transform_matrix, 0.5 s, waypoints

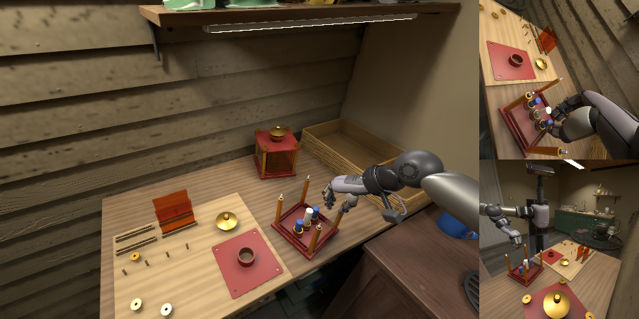R 486 -254 167, 4 -4 -100, 65 76 0, 14, tips 12 26 104, 18 53 106, 4 53 106, -11 53 103. Base. Camera 137 -5 594, 79 -2 -61, -2 -100 0
matrix: -0.758 0.651 0.042 0.486 0.649 0.759 -0.040 -0.254 -0.058 -0.003 -0.998 0.167; gripper: 0.014; thumb: 0.012 0.026 0.104; index: 0.018 0.053 0.106; middle: 0.004 0.053 0.106; ring: -0.011 0.053 0.103
base: 0.000 0.000 0.000

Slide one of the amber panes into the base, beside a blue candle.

matrix: -0.631 0.776 0.020 0.525 0.775 0.631 -0.033 -0.072 -0.038 -0.005 -0.999 0.180; gripper: 0.017; thumb: 0.012 0.025 0.104; middle: 0.004 0.054 0.106; ring: -0.011 0.055 0.103
